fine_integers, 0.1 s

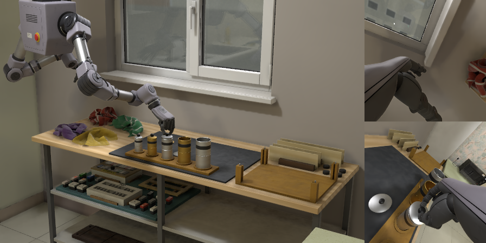R 304 -576 160, 0 0 -100, 34 -94 0, 4, tips 15 33 124, 22 59 125, 5 45 63, -12 43 56, -28 40 51. L 380 337 285, 21 55 -81, -94 -10 -31, 96, tips 15 12 123, 26 -105 124, 5 -106 125, -16 -106 122, -40 -102 103. Base. Camera -1298 -2534 970, 63 72 -28, 76 -65 1
30359,-57584,16043,-30946,-5407,-3,362,1514,3338,12381,2156,5945,12480,500,4458,6312,-1177,4280,5581,-2774,4012,5097,38007,33741,28543,-19544,16030,2664,9600,1502,1199,12308,2592,-10542,12444,500,-10618,12530,-1612,-10633,12168,-3972,-10202,10319,0,0,0

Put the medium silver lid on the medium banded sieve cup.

30360,-57584,15443,-30946,-5414,-13,0,1832,4643,11976,2061,4711,12014,500,4459,6303,-1166,4284,5573,-2752,4019,5090,38019,33731,28543,-19546,16033,2665,9600,1500,1197,12309,2592,-10542,12444,500,-10618,12530,-1612,-10633,12168,-3972,-10201,10319,2,-2,0
